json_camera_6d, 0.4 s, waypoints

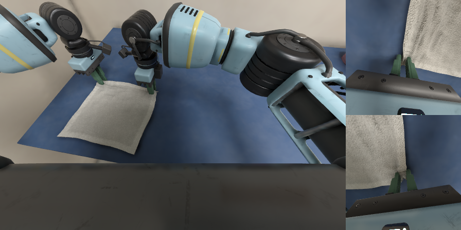R -83 -101 465, -1 51 86, 19 -84 51, 16. L -301 -147 491, 0 51 86, -19 84 -50, 13. Base. Head 0 61. Camera 374, 0 -48 -87
{"right": {"position": [-0.083, -0.101, 0.465], "rotation": [-0.982, -0.170, 0.085, 0.190, -0.841, 0.507], "gripper": 0.016}, "left": {"position": [-0.301, -0.147, 0.491], "rotation": [0.981, 0.168, -0.098, -0.194, 0.844, -0.499], "gripper": 0.013}, "base": [0.000, 0.000, 0.000], "head": [0.001, 1.066]}

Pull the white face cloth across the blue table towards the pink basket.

{"right": {"position": [-0.083, -0.094, 0.465], "rotation": [-0.982, -0.172, 0.083, 0.191, -0.840, 0.508], "gripper": 0.006}, "left": {"position": [-0.302, -0.141, 0.490], "rotation": [0.981, 0.167, -0.099, -0.194, 0.841, -0.505], "gripper": 0.006}, "base": [0.000, 0.000, 0.000], "head": [0.001, 1.065]}
